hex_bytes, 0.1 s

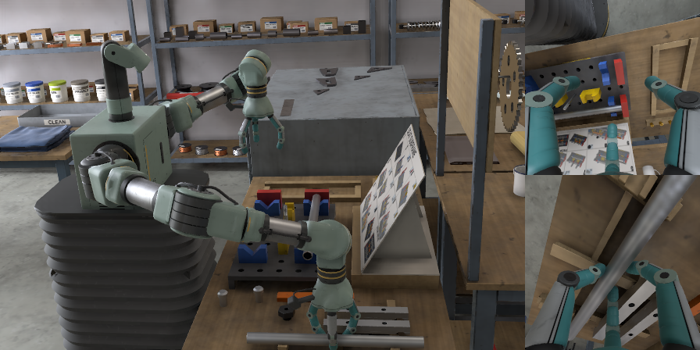R 100 838 1190, 0 100 0, 14 0 99, 36, tips 0 -19 149, 25 15 147, -25 15 147. L -46 605 1867, 0 100 0, -21 0 98, 103, tips 0 60 147, 52 -30 146, -51 -30 147. Base. Camera 867, -2 35 94, 100 7 0

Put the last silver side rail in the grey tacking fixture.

800800800800800800DA280080080080080080080080080080080080080080080045C800800800800800800800800800800800800
